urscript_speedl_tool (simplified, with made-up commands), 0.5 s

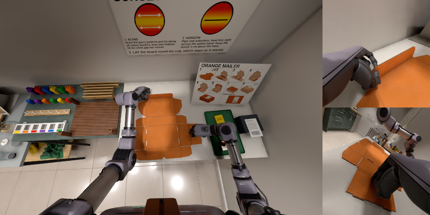R 212 765 97, -27 96 -1, -96 -27 1, 0, tips 21 44 80, 20 46 124, 5 43 74, -11 40 66, -27 37 59. L -92 737 377, 49 87 -1, -16 7 -98, 0, tips 16 -38 108, 22 -56 108, 5 -44 63, -12 -42 56, -27 -39 52. Base. Camera 779, 0 93 36, 100 0 0

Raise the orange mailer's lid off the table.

right: speedl(in_tool([0.000, 0.000, 0.000, 0.00, 0.00, 0.00]), a=5)
right: rq_move(255)
right: set_thumb([0.000, 0.000, 0.000])
right: set_index([0.000, 0.000, 0.000])
right: set_middle([0.000, 0.000, 0.000])
right: set_ring([0.000, 0.000, 0.000])
right: set_little([0.000, 0.000, 0.000])
left: speedl(in_tool([0.044, 0.018, -0.062, 0.30, 0.15, 0.14]), a=5)
left: rq_move(255)
left: set_thumb([0.000, -0.002, -0.001])
left: set_index([-0.002, 0.002, -0.001])
left: set_middle([0.000, 0.000, 0.000])
left: set_ring([0.000, 0.000, 0.000])
left: set_little([0.000, -0.002, -0.002])
set_base([0.000, 0.000, 0.000])
